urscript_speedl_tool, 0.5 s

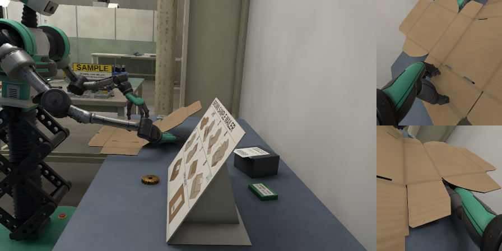R -71 466 1252, 18 95 26, 50 -32 80, 29, tips 56 104 75, 26 141 100, 4 153 102, -18 145 97, -40 122 86. L -258 393 1574, -1 100 1, -93 -1 37, 69, tips 15 -9 126, 21 -90 126, 4 -95 125, -12 -98 122, -28 -96 106. Base. Camera 1232, 1 26 97, 100 -6 0

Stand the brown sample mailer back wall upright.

speedl(in_tool([0.000, 0.000, 0.000, 0.00, 0.00, 0.00]), a=5) # right
rq_move(179) # right
set_thumb([0.000, 0.000, 0.000]) # right
set_index([0.000, 0.000, 0.000]) # right
set_middle([0.000, 0.000, 0.000]) # right
set_ring([0.000, 0.000, 0.000]) # right
set_little([0.000, 0.000, 0.000]) # right
speedl(in_tool([-0.098, 0.024, 0.047, 0.00, 0.00, 0.09]), a=5) # left
rq_move(29) # left
set_thumb([0.000, 0.019, -0.002]) # left
set_index([0.000, -0.011, -0.002]) # left
set_middle([0.000, -0.004, -0.001]) # left
set_ring([0.000, 0.000, 0.000]) # left
set_little([0.000, 0.000, 0.000]) # left
set_base([0.000, 0.000, 0.000])
